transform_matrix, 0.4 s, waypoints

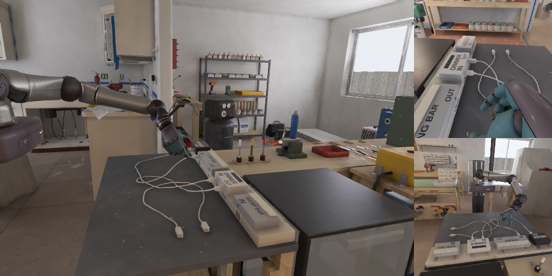R 640 126 86, 56 -12 -82, -22 -98 0, 22, tips 15 21 124, 15 73 125, 6 44 74, -10 40 66, -22 39 60. Base. Camera 449 -810 394, 27 93 -25, 96 -27 3
matrix: 0.799 -0.219 0.560 0.640 -0.180 -0.976 -0.125 0.126 0.574 -0.001 -0.819 0.086; gripper: 0.022; thumb: 0.015 0.021 0.124; index: 0.015 0.073 0.125; middle: 0.006 0.044 0.074; ring: -0.010 0.040 0.066; little: -0.022 0.039 0.060
base: 0.000 0.000 0.000

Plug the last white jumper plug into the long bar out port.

matrix: 0.620 -0.653 0.435 0.603 -0.535 -0.758 -0.373 -0.021 0.573 -0.002 -0.819 0.095; little: -0.021 0.039 0.060
